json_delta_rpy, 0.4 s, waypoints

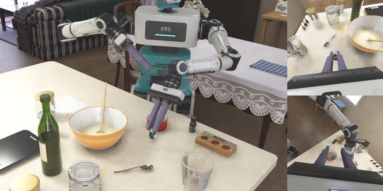R 488 -47 249, 22 75 -62, 94 0 33, 50. L 716 3 92, 62 -29 -73, -46 -89 -4, 16. Base. Camera 1795 82 749, -89 -10 -44, -13 99 4

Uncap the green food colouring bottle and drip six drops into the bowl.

{"right": {"position": {"x": 0.5, "y": 2.0, "z": -1.0}, "rotation": {"roll": 0.0, "pitch": 0.1, "yaw": 0.0}}, "left": {"position": {"x": -54.3, "y": 4.0, "z": 36.4}, "rotation": {"roll": 8.9, "pitch": 5.0, "yaw": -34.5}, "grip": 0.08}}
